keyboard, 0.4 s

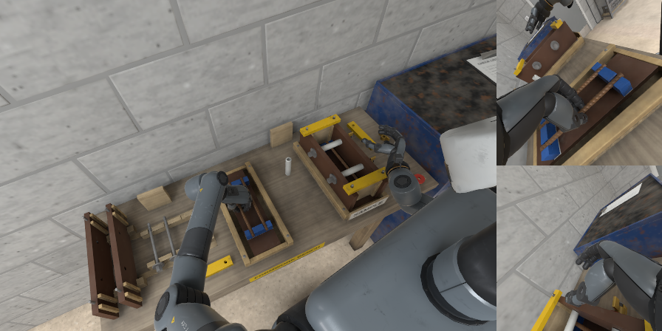R 352 737 605, -55 21 81, 83 1 56, 61, tips 17 8 124, 27 85 125, 6 86 124, -13 40 66. L -111 888 432, -2 100 4, -96 0 -27, 4, tips 17 -34 123, 24 -54 124, 6 -53 124, -13 -51 121. Base. Camera 931, -8 82 57, 100 10 0

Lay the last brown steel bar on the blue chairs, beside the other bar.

L> f1 thumb -1 20 6 index 1 -11 4 middle 0 -6 2 ring 0 -4 2
